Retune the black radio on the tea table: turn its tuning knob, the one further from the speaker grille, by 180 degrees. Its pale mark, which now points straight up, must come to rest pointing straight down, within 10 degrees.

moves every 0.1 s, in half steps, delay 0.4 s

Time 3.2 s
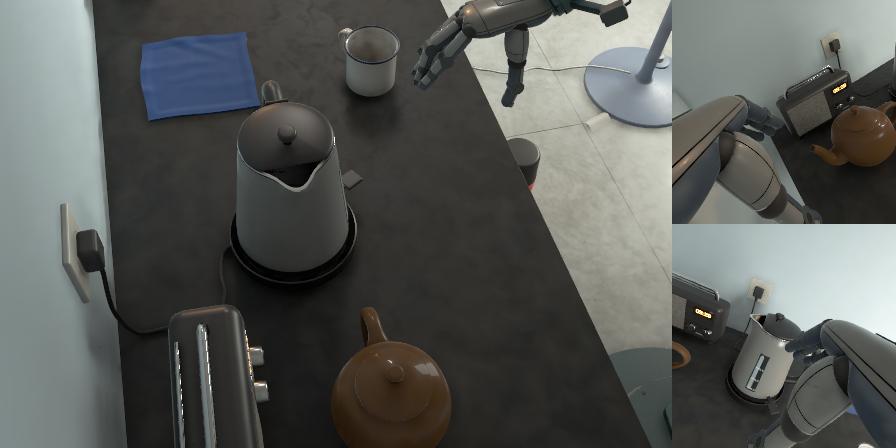C555 R539671421474591468404471496093t515490622i521603619m504605623r487605619l472601598e635641501 L554673302472593526596527507093t515510622i521397619m504395623r487394619l472398598e638584338

hold
Rt507504501i500503499m500501500
Rt534523501i501509496m500510498r500504498
Rt556553489i503523487m500522492r498514493l497504497
Rt550577469i505529479m500531486r497523486l494509493
Rt513585455i504525479m501533477r496528479l491515487
Rt485562464l492514485
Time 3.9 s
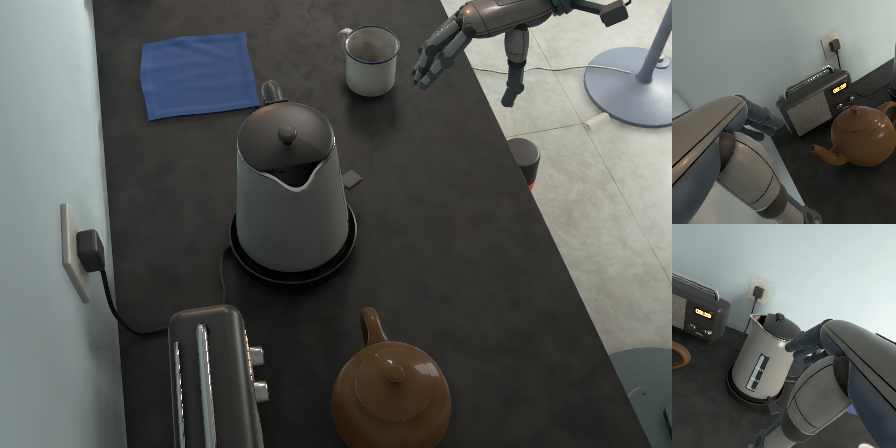C555 R539671421474591468404471496093t517491622i521604619m504605623r487605619l472601598e635641501 L554673302472593526596527507093t515510622i521397619m504395623r487394619l472398598e638584338

Ri501503497m500507493l496505494
Rt486510496i501498502m500499501r499504495l498502497
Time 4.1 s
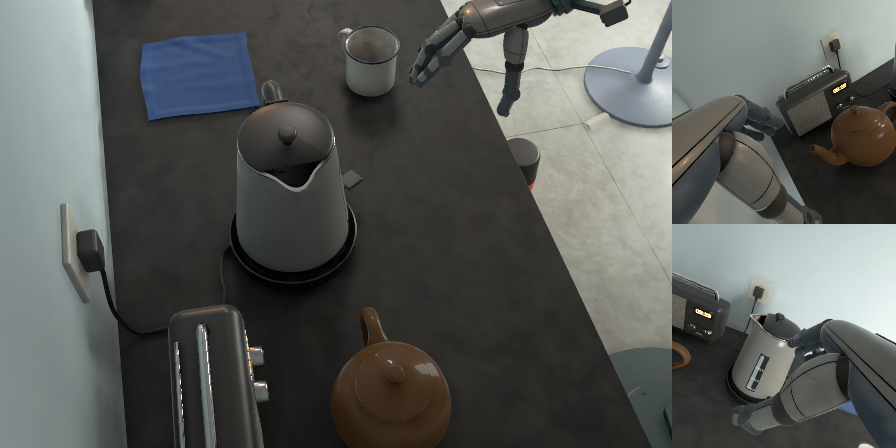C555 R539671421474591468404471496088t551513623i522615614m504616620r487611617l471603598e635641501 L554673302472593526596527507093t515510622i521397619m504395623r487394619l472398598e638584338

Rt494498505i501492508m500477518r500493506l499498502
Rt492489513i502487512m500423520r502450523l502480515
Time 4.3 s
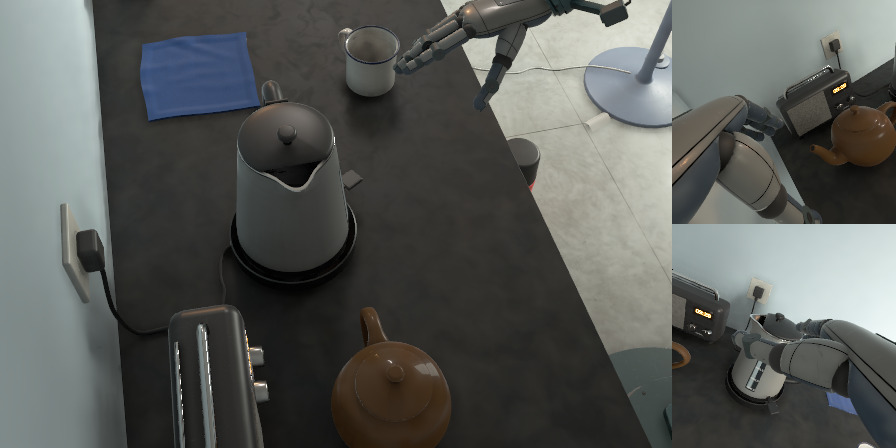C555 R539671421474591468404471496052t581570593i526635599m504639608r484629605l465611591e635641501 L554673302472593526596527507093t515510622i521397619m504395623r487394619l472398598e638584338

Rt485483515i502477517m501398491r506405505l511438515
Rt479483511m501416459r508406470l517420489
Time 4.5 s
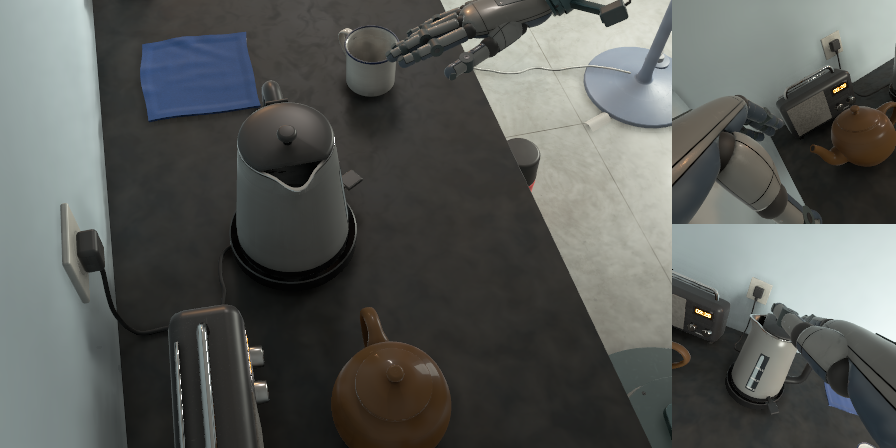C555 R539671421474591468404471496030t563599577i526639594m505648599r483638597l461618584e635641501 L554673302472593526596527507093t515510622i521397619m504395623r487394619l472398598e638584338

Rt483488508i500487507m501459458r502441455l515437466
Rt491495501r501480470l511472466
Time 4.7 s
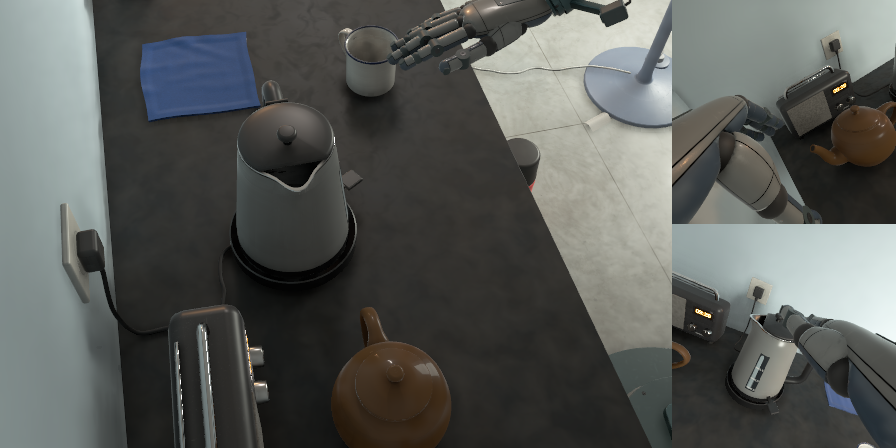C555 R539671421474591468404471496023t557601578i527635598m504641606r483638597l461618584e635641501 L554673302472593526596527507093t515510622i521397619m504395623r487394619l472398598e638584338

Rt497498500m500497491r502496489l506494483
Rt500498500m500498494r501499496
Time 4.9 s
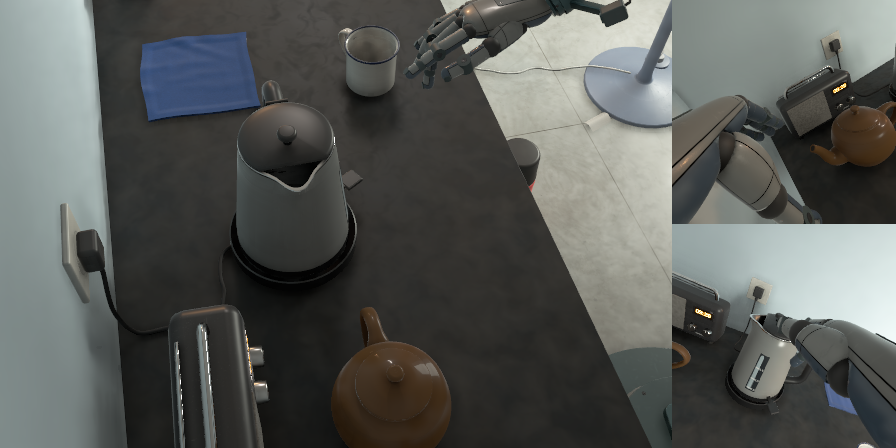C555 R539671421474591468404471496000t550591589i529623608m504571621r489585618l466591601e635641501 L554673302472593526596527507093t515510622i521397619m504395623r487394619l472398598e638584338

R492502488497504497500r501499494l501500497
R481506468492508492500t500498500r500500496
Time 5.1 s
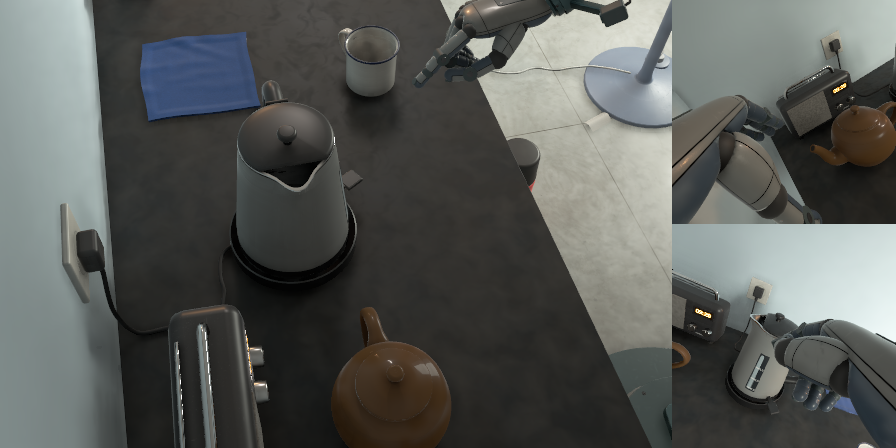C555 R539671421474591468404471496000t536582594i529613615m505533585r490531585l476535583e635641501 L554673302472593526596527507093t515510622i521397619m504395623r487394619l472398598e638584338

R469512446488514486500r500499497l500500499
R457518428486518481500m500500499r500499498
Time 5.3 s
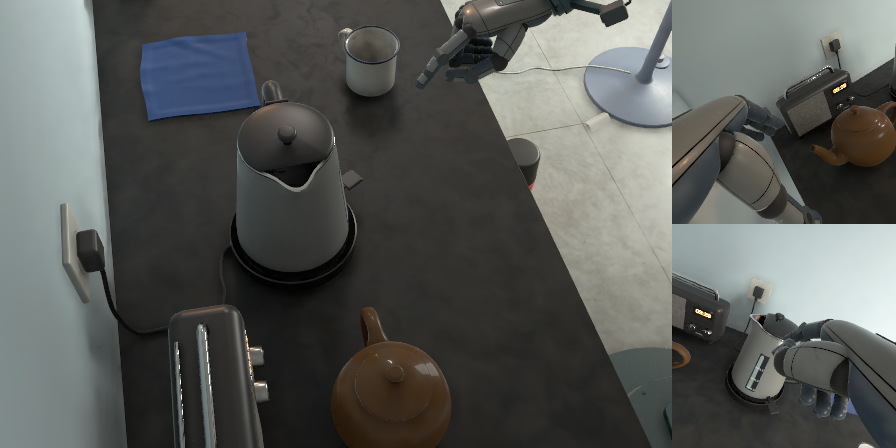C555 R539671421474591468404471496000t533580594i529611615m505530579r491527575l481529567e635641501 L554673302472593526596527507093t515510622i521397619m504395623r487394619l472398598e638584338

R451520415482522480500
R451518415482522480500
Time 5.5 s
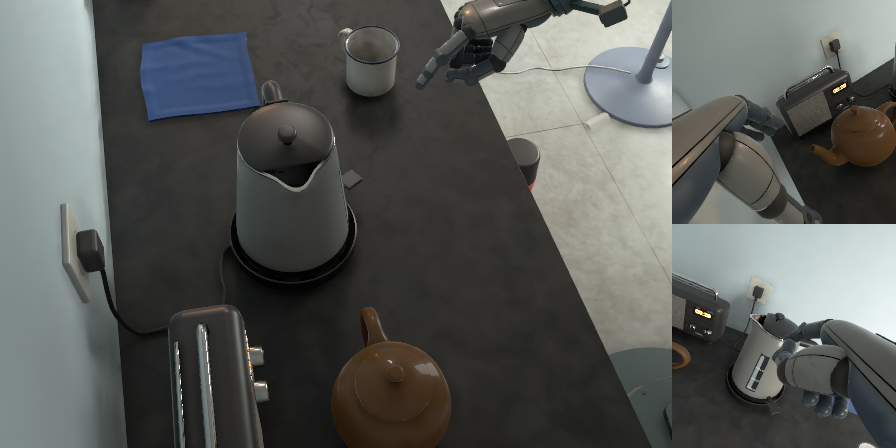C555 R538671420475591467404472497000t533579595i529610615m505529575r492527572l482529565e634639500 L554673303472593525596527507093t515510622i521397619m504395623r487394619l472398598e638584338

R451518415482522480500r500500499
R453518415482522482500
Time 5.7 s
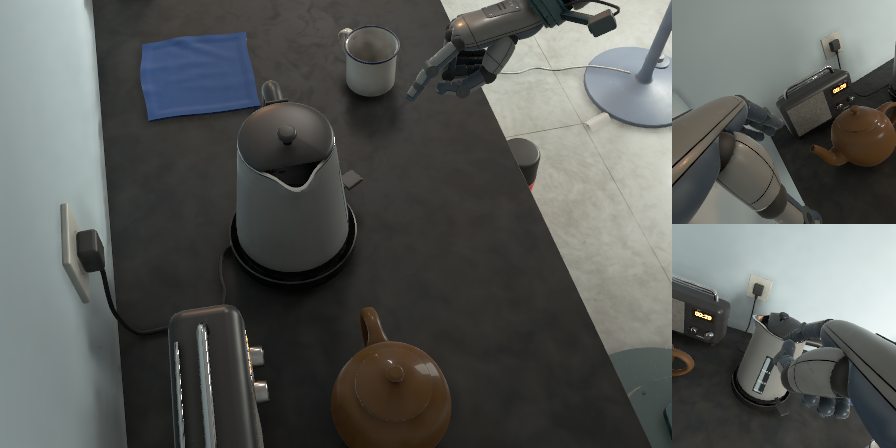C555 R535672415477591465403477503000t533578594i529610615m505529575r492527570l481528564e628633497 L554673303472593525596527507093t515510622i521397619m504395623r487394619l472398598e638584338

R453518415480524481500
R452518417481524479500
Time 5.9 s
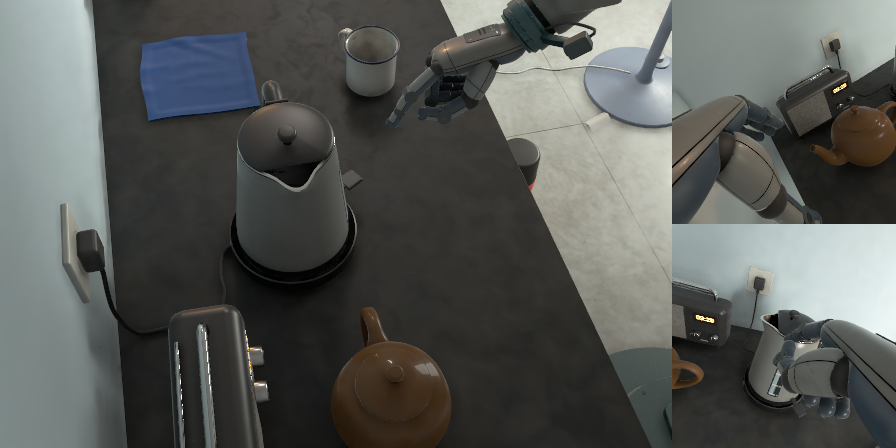C555 R530674405482590461402485512000t533578594i529610615m505529574r492526570l481528564e618626489 L554673302472593525596527507093t515510622i521397619m504395623r487394619l472398598e638584338

R451520415482522480500e441520413
R449520414482522480500
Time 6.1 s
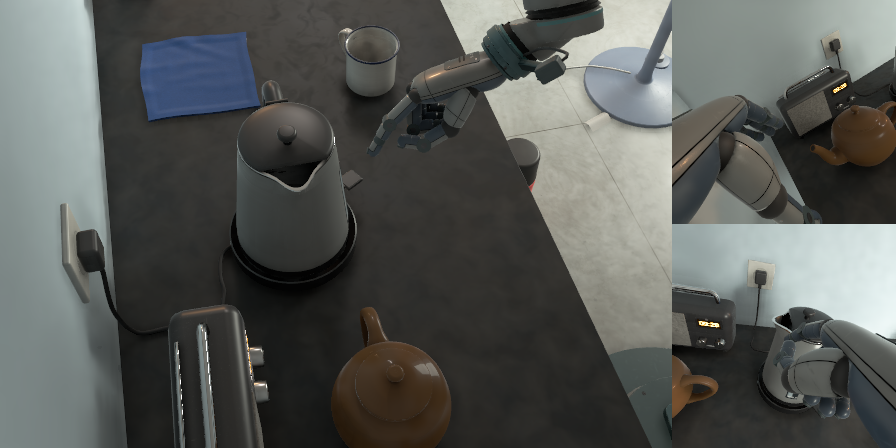C555 R524676396486589456402494521000t533578594i529610615m505529574r492526569l481528564e609622480 L554673302472593525596527507093t515510622i521397619m504395623r487394619l472398598e638584338

R448526417482522482500
R449534425482522482500
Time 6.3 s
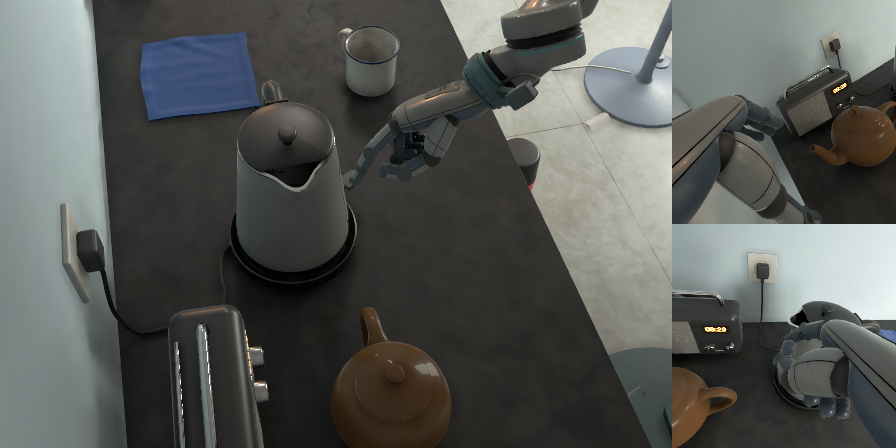C555 R519678386488586451404504529000t533578594i529610615m505529574r492526569l481528564e602622471 L554673302472593525596527507093t515510622i521397619m504395623r487394619l472398598e638584338

R449552440485520483500
R449568457488516488500
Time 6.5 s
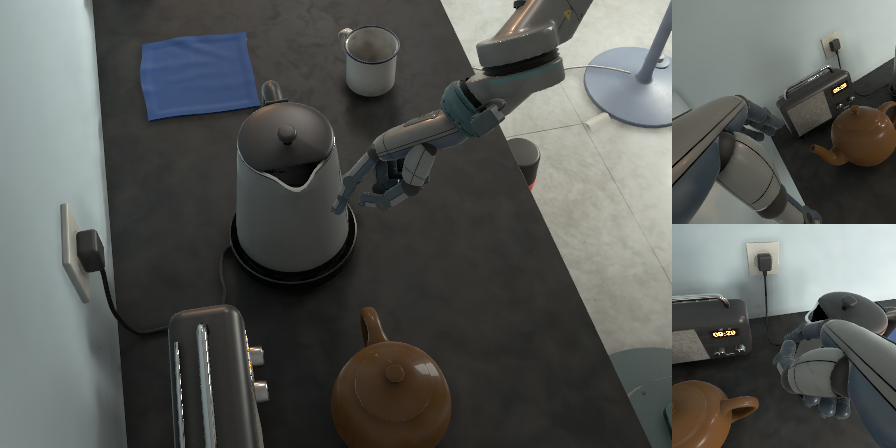C555 R514680377491584446408513537000t533578594i529610615m505529574r492526569l481528564e595623461 L554673302472593525596527507093t515510622i521397619m504395623r487394619l472398598e638584338

R452574474490512492500
R460568486492508494500
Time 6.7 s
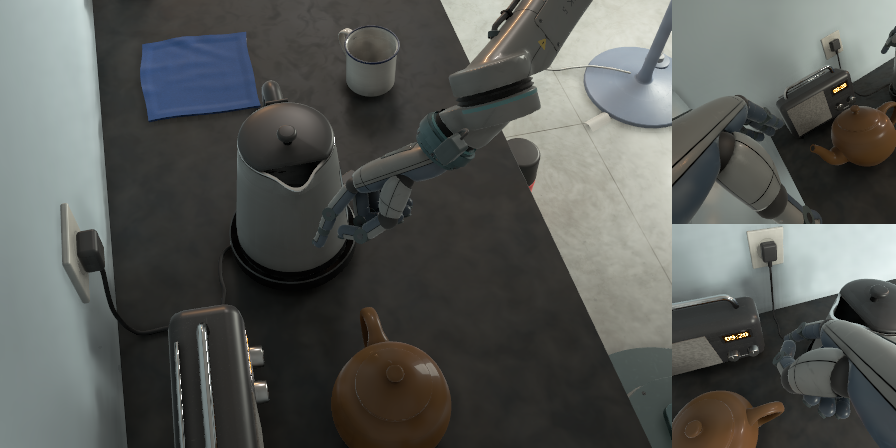C555 R508683367493581441413523543000t533578594i529610615m505529574r492526569l481528564e590627451 L554673302472593525596527507093t515510622i521397619m504395623r487394619l472398598e638585338

R469556491495506496500
R476540494497506497500
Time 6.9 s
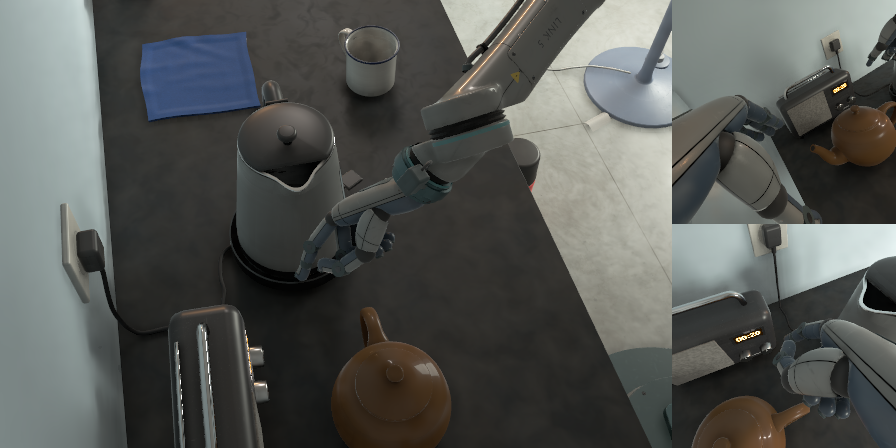C555 R503688360494578437418532548000t533578594i529610615m505529574r492526569l481528564e586632441 L554673302472593525596527507093t515510622i521397619m504395623r487394619l472398598e638585338

R486522496
R494508500
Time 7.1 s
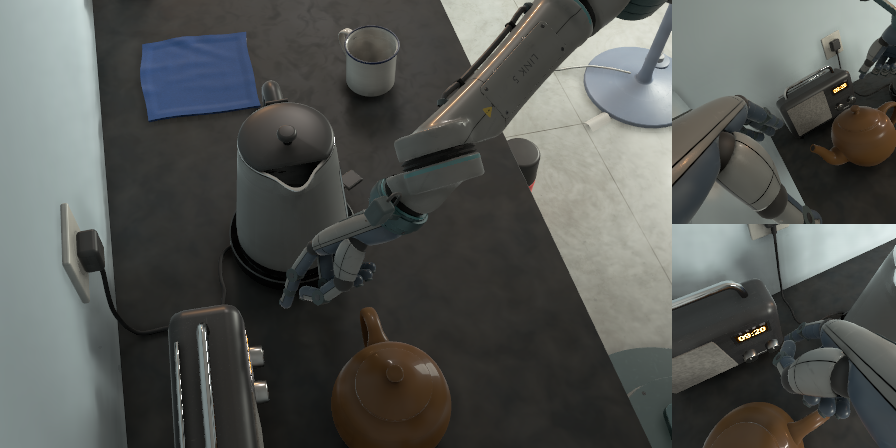C555 R498696356494575434422537550000t533578594i529610615m505529574r492526569l481528564e584639434 L554673302472593525596527507093t515510622i521397619m504395623r487394619l472398598e638585338

hold
R499500502
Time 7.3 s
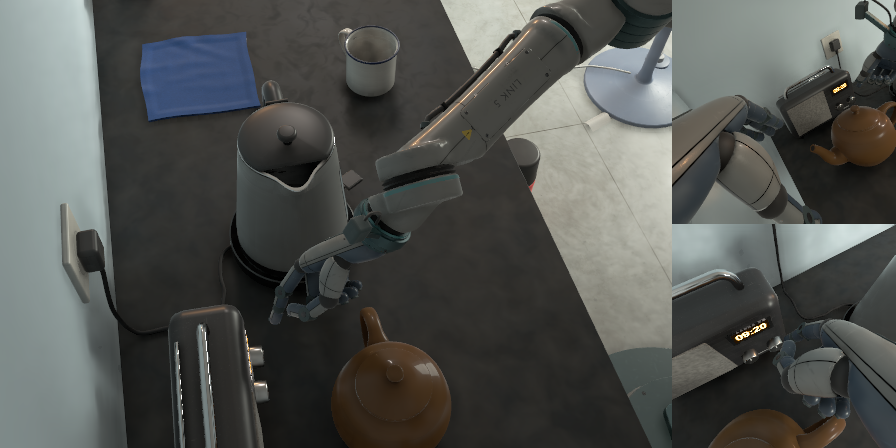C555 R494703355494574433424540551000t533578594i529610615m505529574r492526569l481528564e584645429 L554673302472593525596527507093t515510622i521397619m504395623r487394619l472398598e638585338

hold
R496508500
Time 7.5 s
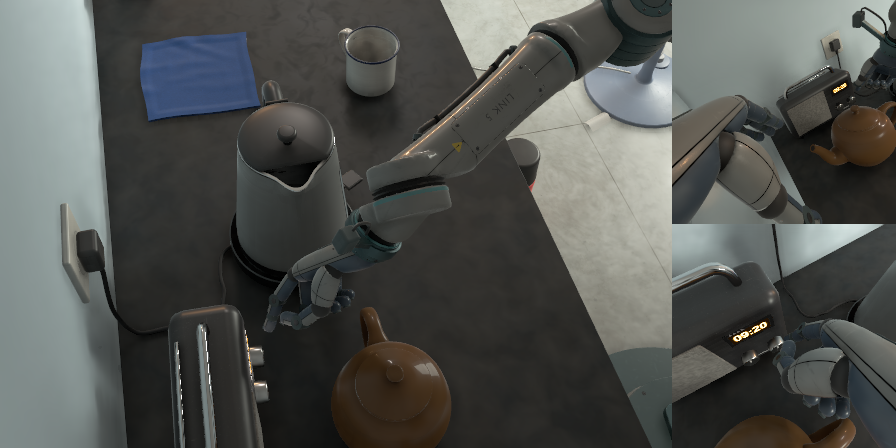C555 R493706354494574433425541552000t533578594i529610615m505529574r492526569l481528564e584647426 L554673302472593525596527507093t515510622i521397619m504395623r487394619l472398598e638585338

R487520499
R485526494
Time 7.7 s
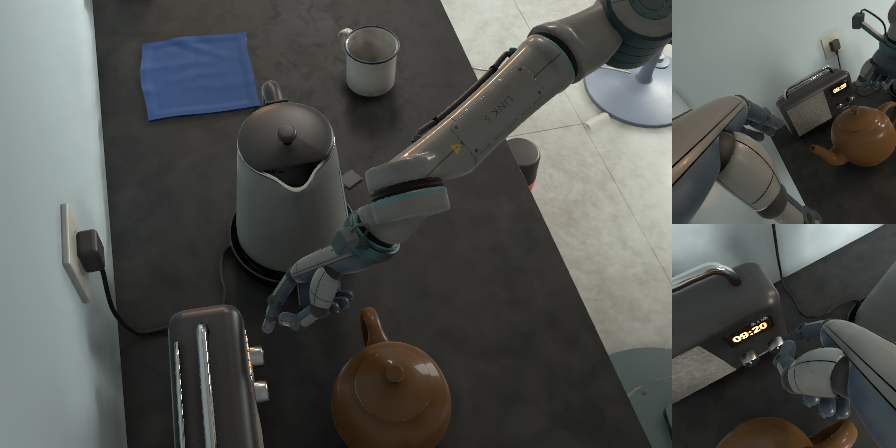C555 R493706354494574433425541552000t533578594i529610615m505529574r492526569l481528564e584648426 L554673302472593525596527507093t515510622i521397619m504395623r487394619l472398598e638584338

R489524491
R495518487
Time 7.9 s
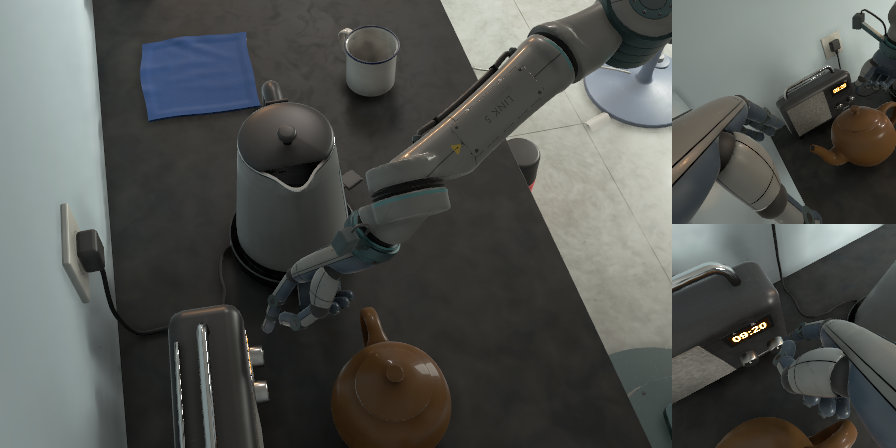C555 R492706355493574433425541552000t533578594i529610615m505529574r492526569l481528564e584648426 L554673302472593526596527507093t515510622i521397619m504395623r487394619l472398598e638585338

R502516486
R503512488
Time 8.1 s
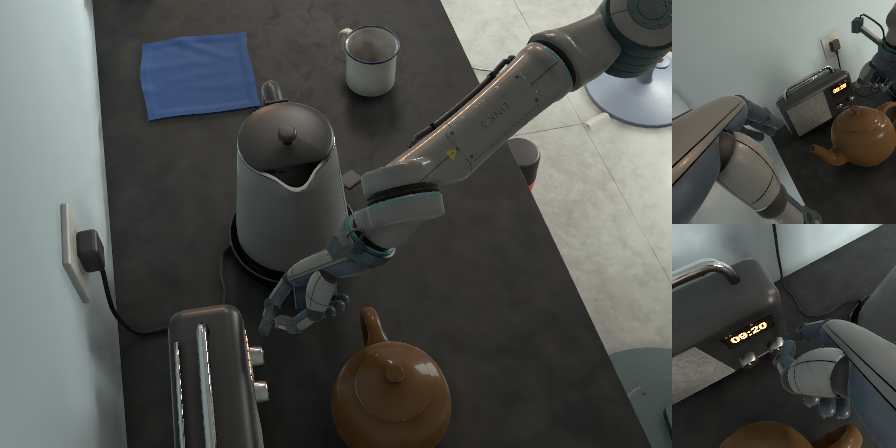C555 R491709354494574433425541552000t533578594i529610615m505529574r492526569l481528564e584650424 L554673302472593525596527507093t515510622i521397619m504395623r487394619l472398598e638585338

R506510492
R505510493i500498501
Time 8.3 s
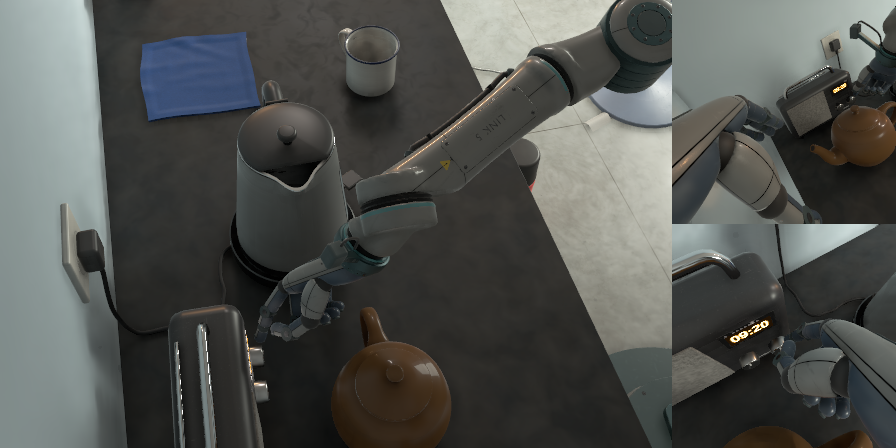C555 R490711353494574433425541552000t533578594i529610615m505529574r492526569l481528564e584652421 L554673302472593525596527507093t515510622i521397619m504395623r487394619l472398598e638585338

R502512496i500498501
R500514500
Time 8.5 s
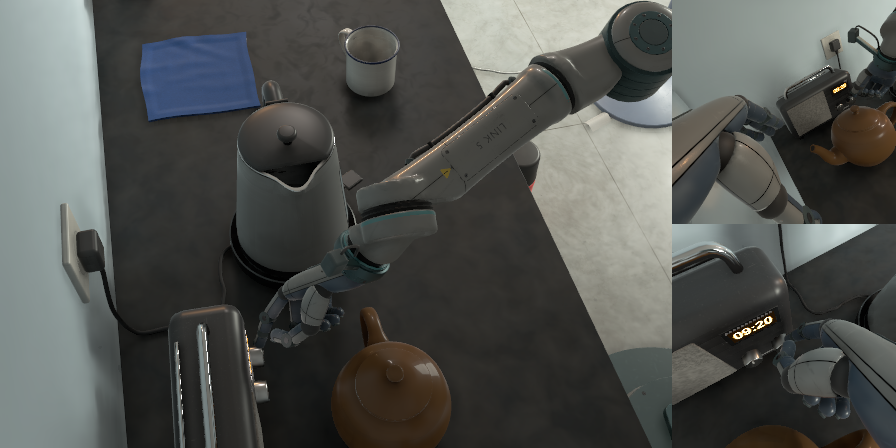C555 R490712352493574433425540552000t533578594i529612615m505529574r492526569l481528564e585654419 L554673302472593525596527507093t515510622i521397619m504395623r487394619l472398598e638584338

R502518501i499497502
R499520502
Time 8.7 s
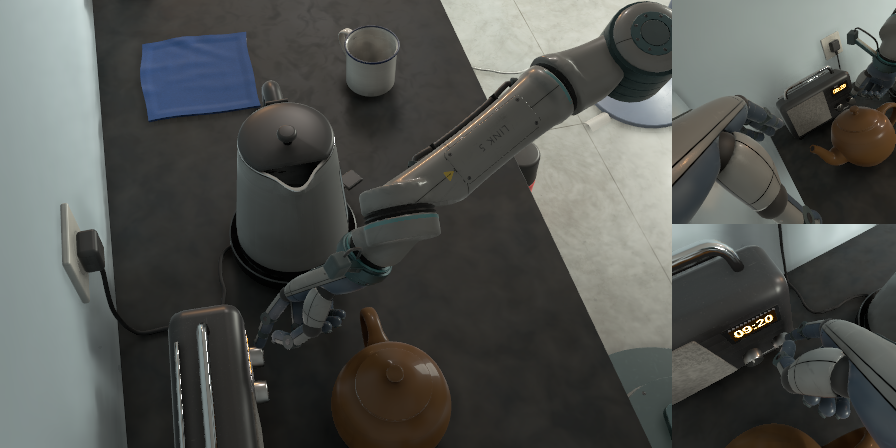C555 R490712352492574433425540553000t533578594i529613614m505529574r492526569l481528564e585654418 L554673303472593525596527507093t515510622i521397619m504395623r487394619l472398598e638584338

R500520500i500495503
R501516498i501493503
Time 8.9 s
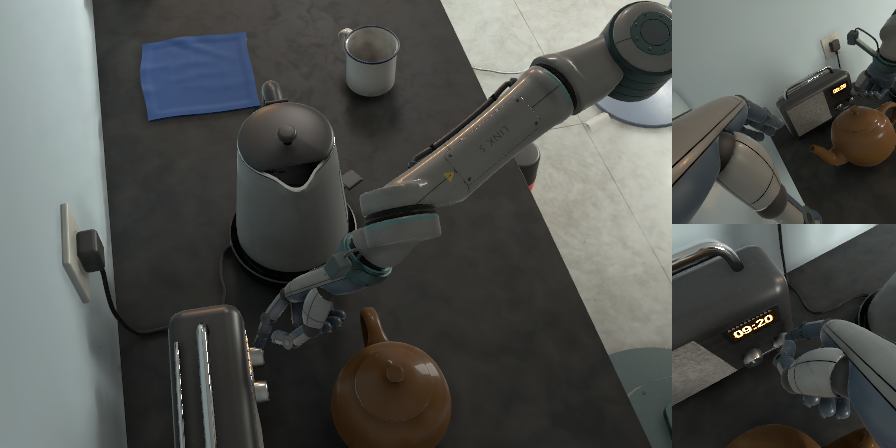C555 R490712352492574433425539553000t533578594i529613614m505529574r492526569l481528564e585654418 L554673303472592525596527507093t515510622i521397619m504395623r487394619l472398598e638584338

R502510496
R502508501i501493503
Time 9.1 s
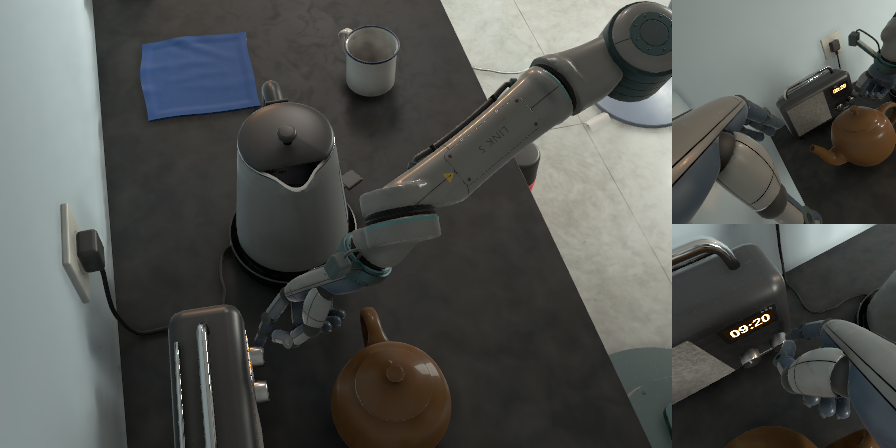C555 R490714353492574433425539553000t533578594i528614614m505529574r492526569l481528564e585654419 L555673303472592525596527507093t515510622i521397619m504395623r487394619l472398598e638584338

R498506510498498499500i502493502
R498500516
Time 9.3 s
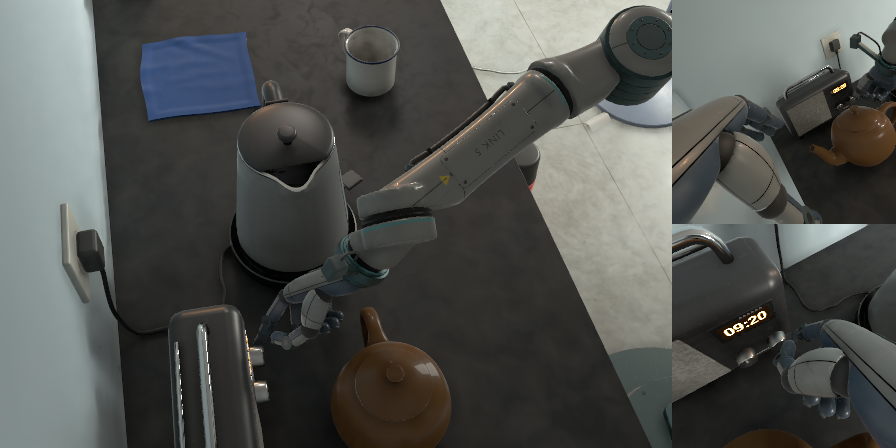C555 R490716353492574433425540553000t533578594i528614614m505529574r492526569l481528564e585655418 L554673303472593525596527507093t515510622i521397619m504395623r487394619l472398598e638585338

R498496516i501496501
R497496512i500501500
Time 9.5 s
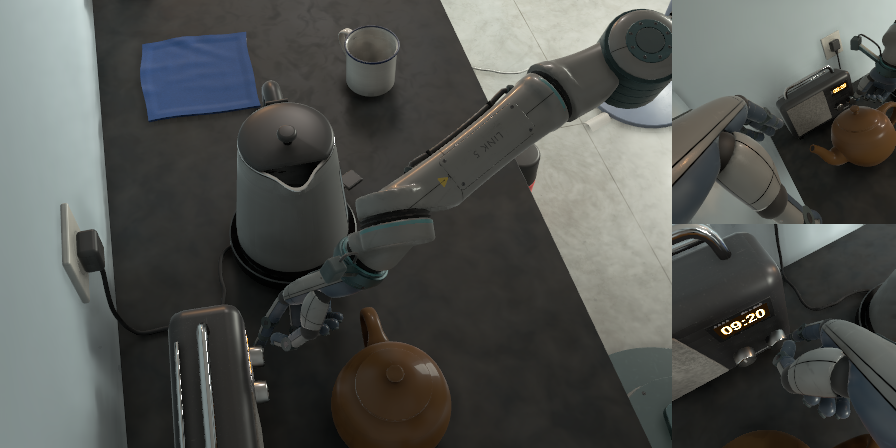C555 R490717353493574433425540553000t533578594i528613615m505529574r492526569l481528564e585656418 L554673302472593525596527507093t515510622i521397619m504395623r487394619l472398598e638585338

Ri499503499
Ri499503499
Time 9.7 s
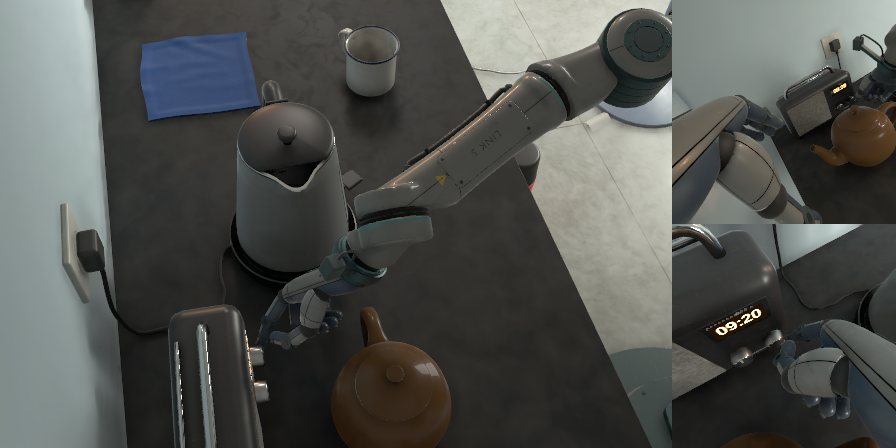C555 R489717355493574433425541552000t533578594i529608616m505529574r492526569l481528564e585656419 L554673302472593526596527507093t515510622i521397619m504395623r487394619l472398598e638585338

hold
hold
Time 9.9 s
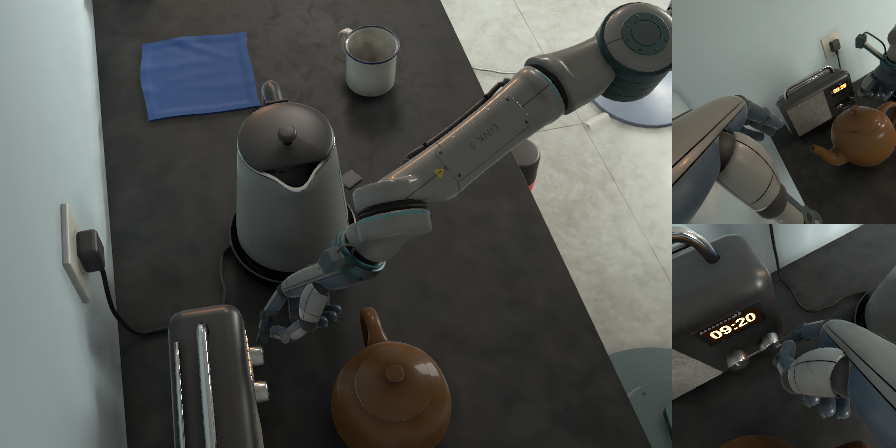C555 R489717356493573432425541552000t533578594i530606617m505529574r492526569l481528564e585656421 L554673302472593526596527507093t515510622i521397619m504395623r487394619l472398598e638584338

R501492498i500501500
R502478496
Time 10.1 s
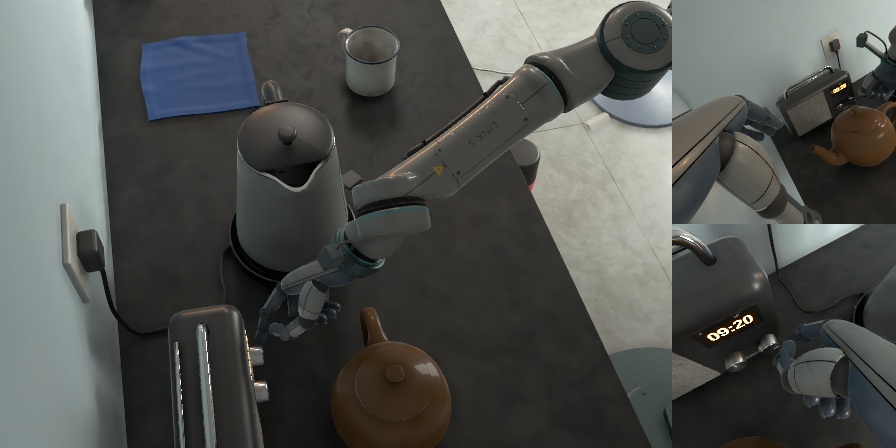C555 R489717357493573432425541552000t533578594i529609616m505529574r492526569l481528564e584656421 L554673302472593526596527507093t515510622i521397619m504395623r487394619l472398598e638585338

R502472490
R504474480
R506490476
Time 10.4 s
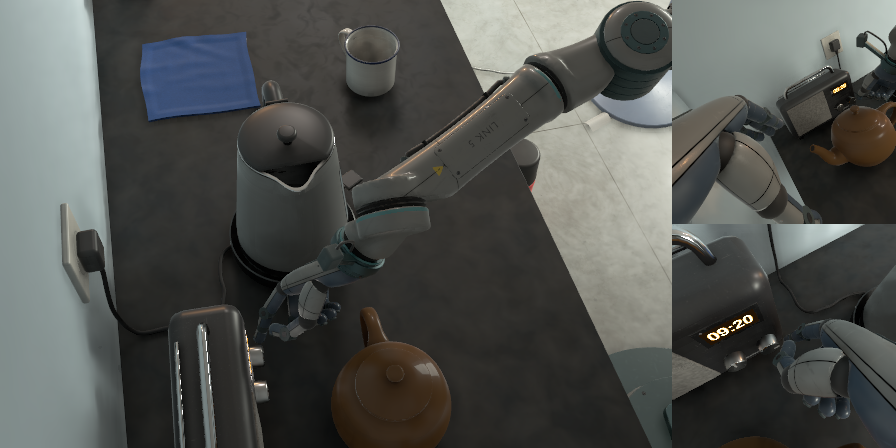C555 R489717357493573432425541552000t533578594i529610616m505529574r492526569l481528564e584656421 L554673302472593526596527507093t515510622i521397619m504395623r487394619l472398598e638585338

R506506481
R504512486
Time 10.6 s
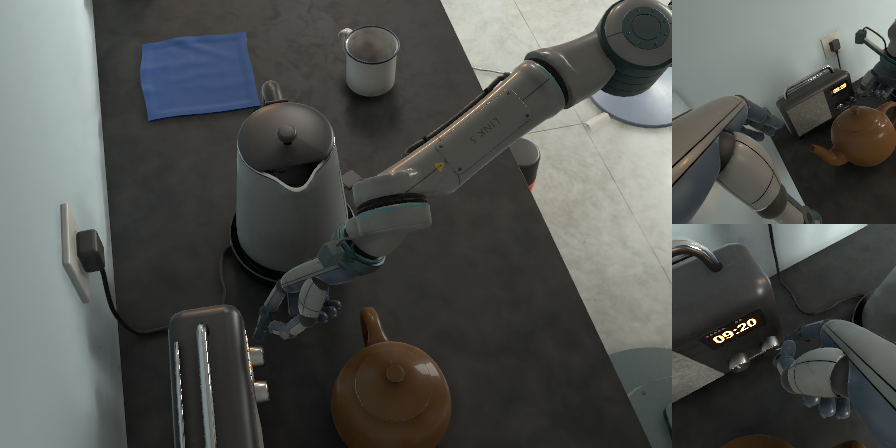C555 R489714356493573432425541552000t533578594i529610616m505529574r492526569l481528564e584655422 L554673302472593526596527507093t515510622i521397619m504395623r487394619l472398598e638585338

R505510489i500501499
R505512493
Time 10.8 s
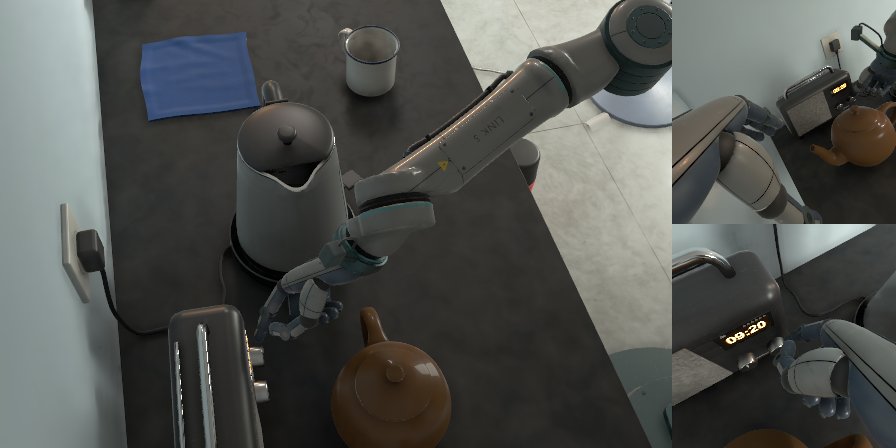C555 R490711353493573432425541552000t533578594i529610616m505529574r492526569l481528564e585653420 L554673302472593526596527507093t515510622i521397619m504395623r487394619l472398598e638585338

R501514498i500498501
R499516502i500496502
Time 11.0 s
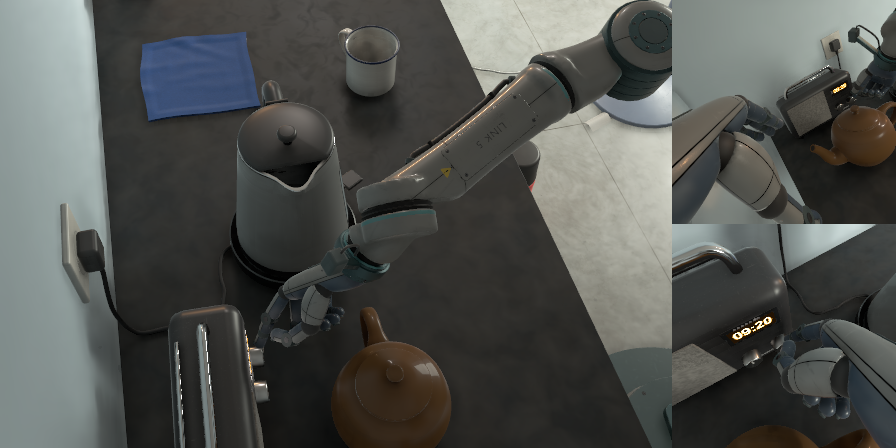C555 R490712352493573433425541552000t533578594i529612615m505529574r492526569l481528564e585653419 L554673302472593526596527507093t515510622i521397619m504395623r487394619l472398598e638585338

R501518503i500496502
R500518500i500494502
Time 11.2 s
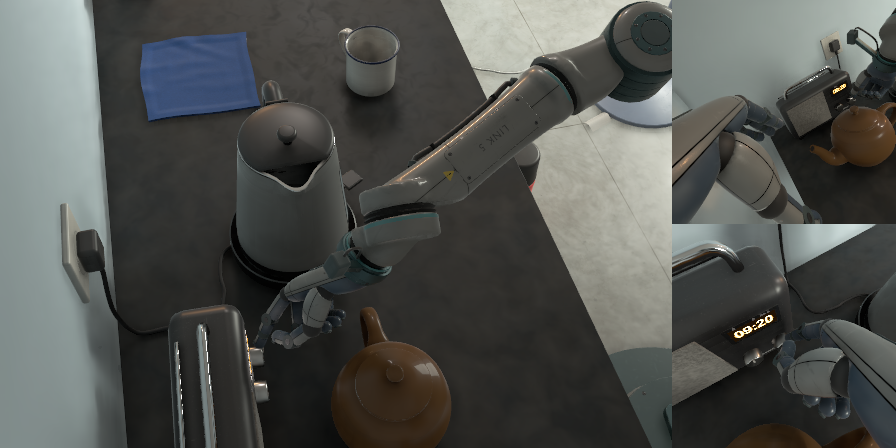C555 R490712351492574433425540553000t533578594i529614614m505529574r492526569l481528564e585654418 L554673303472593525596527507093t515510622i521397619m504395623r487394619l472398598e638584338

R501518498
R502514496i500493503
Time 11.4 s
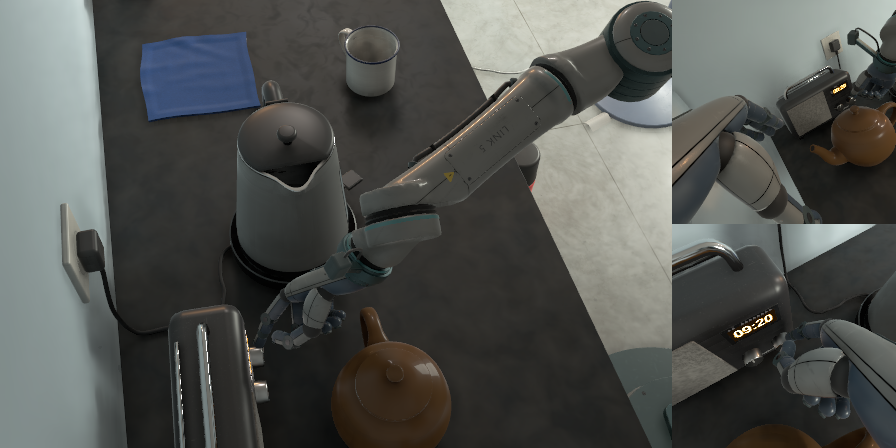C555 R490713352492574433425540553000t533578594i529614614m505529574r492526569l481528564e585654418 L555673302472592525596527507093t515510622i521397619m504395623r487394619l472398598e638584338

R502512496i501495502
R500508500i501494503
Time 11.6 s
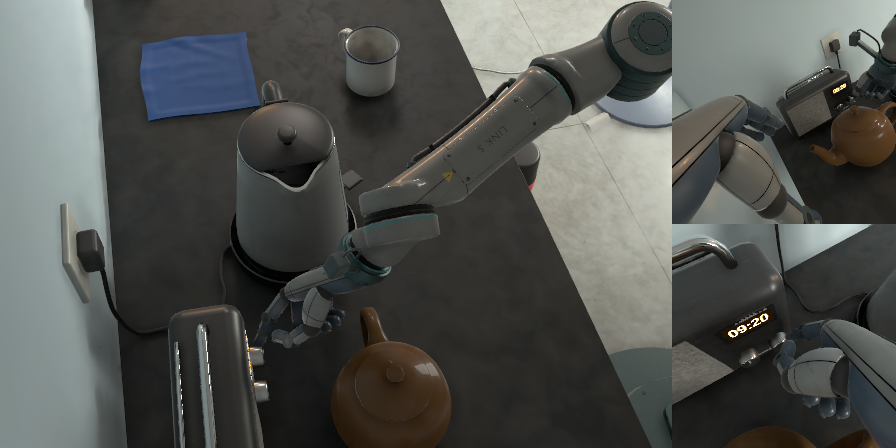C555 R490714353492574433425540553000t533578594i529614614m505529574r492526569l481528564e585654419 L554673303472593525596527507093t515510622i521397619m504395623r487394619l472398598e638585338

R499506508i502494503
R500504515i502494503
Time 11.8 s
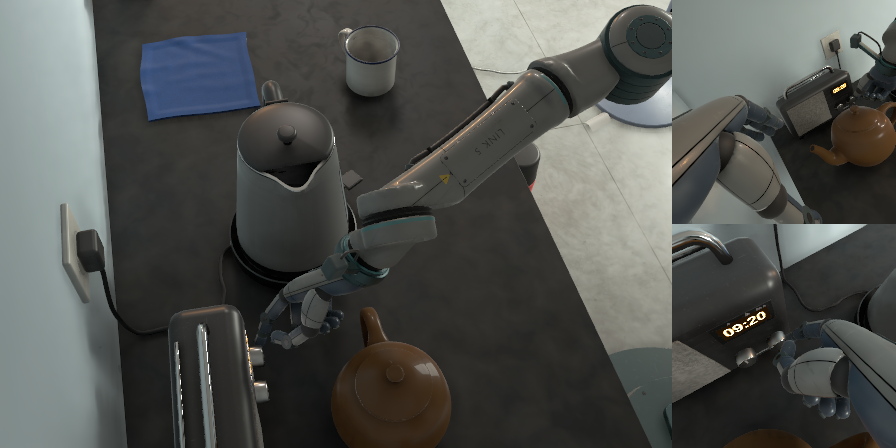C555 R490716353492574433425540553000t533578594i528613614m505529574r492526569l481528564e585655419 L554673303472593525596527507093t515510622i521397619m504395623r487394619l472398598e638585338

R501504518i501495502
R507484514i500498500
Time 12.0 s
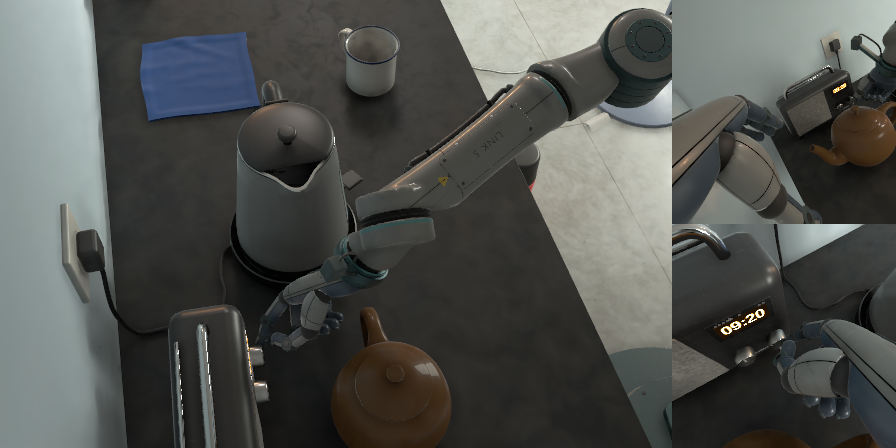C555 R490717353493574433425541553000t533578594i528613614m505529574r492526569l481528564e585656418 L554673302472593525596527507093t515510622i521397619m504395623r487394619l472398598e638585338

R516454509i499503499
R520446500i499504498
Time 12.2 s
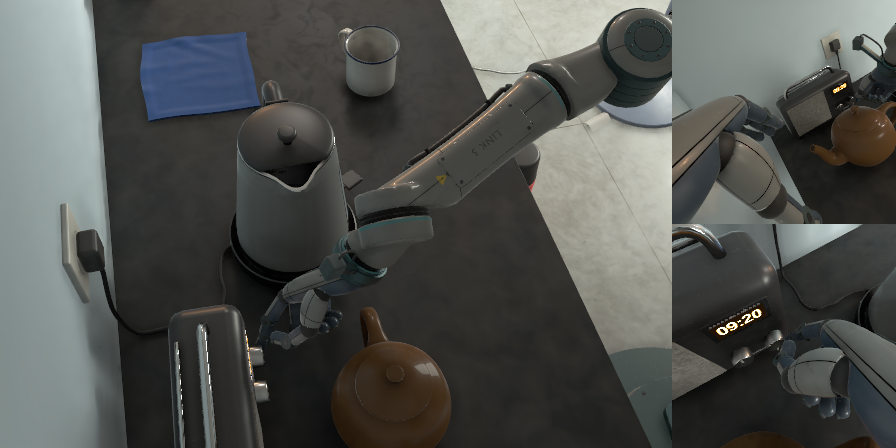C555 R489717354493574433425541552000t533578594i529609616m505529574r492526569l481528564e585656419 L554673302472593526596527507093t515510622i521397619m504395623r487394619l472398598e638585338

R517458490
R509478489
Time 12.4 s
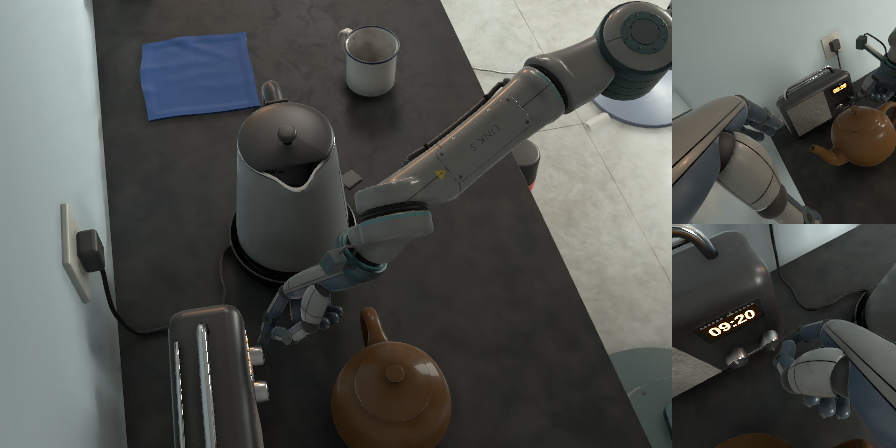C555 R490717356493573432425541552000t533578594i530606617m505529574r492526569l481528564e584656421 L554673302472593526596527507093t515510622i521397619m504395623r487394619l472398598e638584338

R502492494i500501500
hold
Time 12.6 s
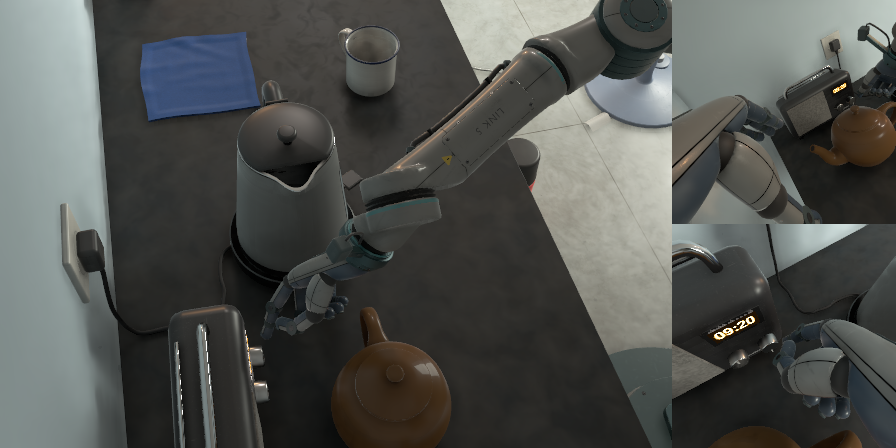C555 R492711357493573432425541552000t533578594i529608617m505529574r492526569l481528564e584652426 L554673302472593526596527507093t515510622i521397619m504395623r487394619l472398598e638585338

hold
R502496501
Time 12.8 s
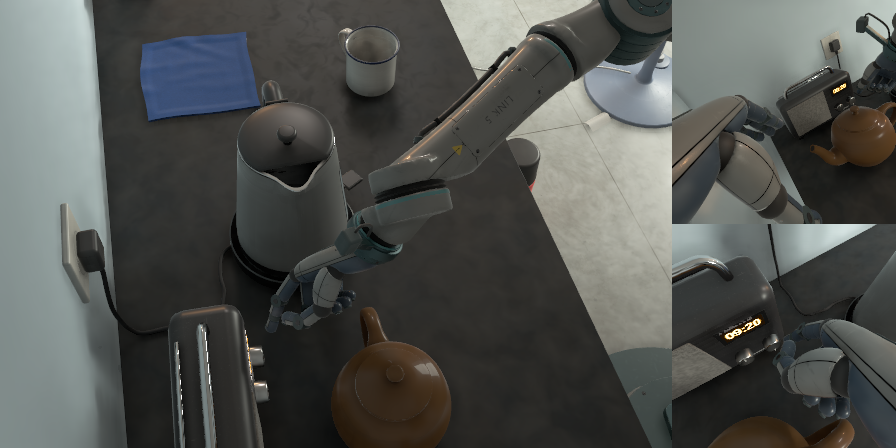C555 R493707355493573432425541552000t533578594i529609616m505529574r492526569l481528564e584648428 L554673302472592526596527507093t515510622i521397619m504395623r487394619l472398598e638585338

R511480505
R522460509
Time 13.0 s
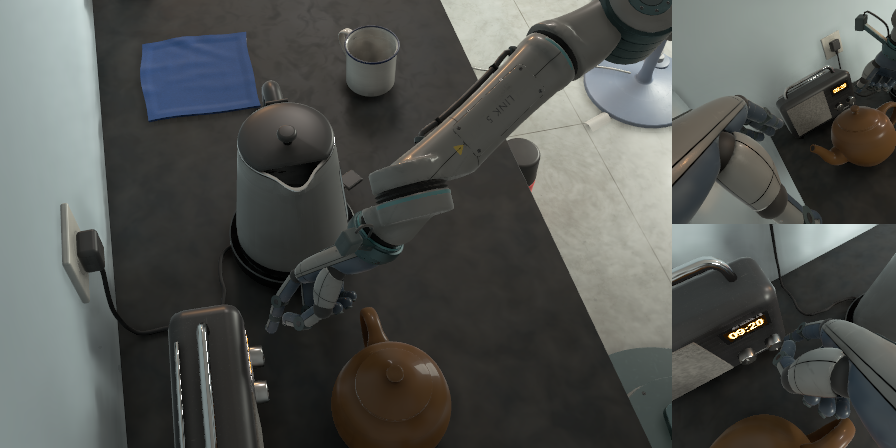C555 R494707355493573432425541552000t533578594i529610616m505529574r492526569l481528564e584648428 L554673302472593526596527507093t515510622i521397619m504395623r487394619l472398598e638585338

R535438515
R546424519
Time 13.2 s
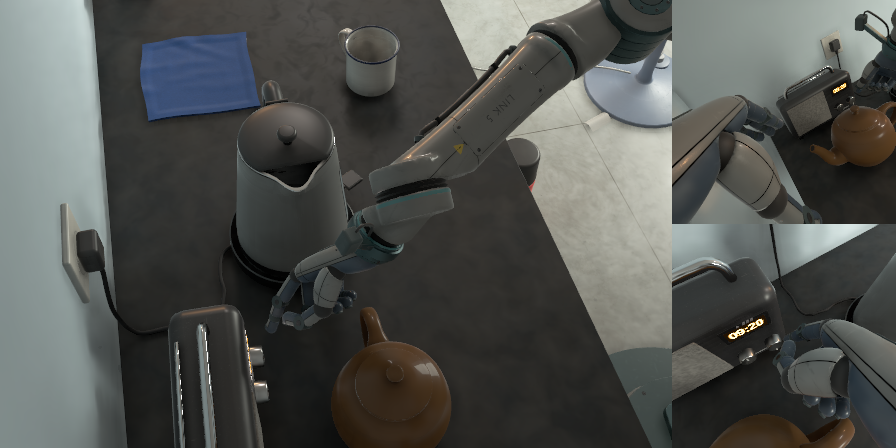C555 R494707355493573432425541552000t533578594i529610616m505529574r492526569l481528564e584648428 L554673302472593526596527507093t515510622i521397619m504395623r487394619l472398598e638585338

R559426525
R570438529
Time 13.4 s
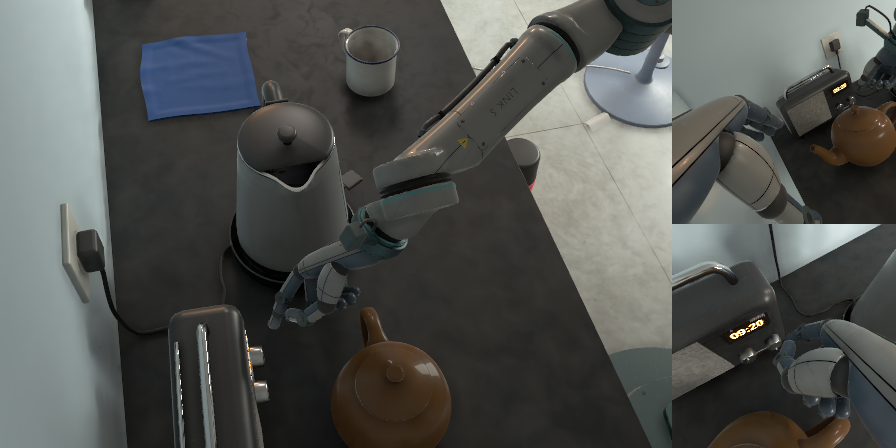C555 R495704356493573432425541552000t533578594i529610616m505529574r492526569l481528564e584646430 L554673302472593526596527507093t515510622i521397619m504395623r487394619l472398598e638585338

R572450530
R570458529
